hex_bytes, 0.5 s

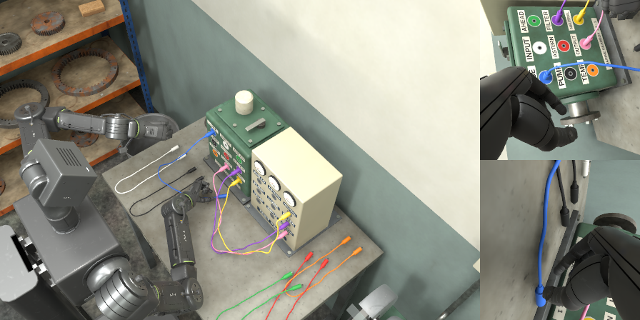R -123 1444 888, 78 60 19, -23 0 97, 9, tips 13 24 105, 13 54 105, 6 36 62, -9 33 56, -18 33 50. L -272 1243 1018, 19 69 70, -96 0 27, 9, tips 12 -23 105, 13 -54 105, 6 -36 62, -9 -34 55, -18 -33 50. Base. Camera 1464, -1 81 59, 100 1 0

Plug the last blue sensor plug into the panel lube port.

7CA7FA846800800800E558008008008008008008008008008008008008008008007FF7FC7FD800800800E38800800800800800800800800800800800800800800800800800800
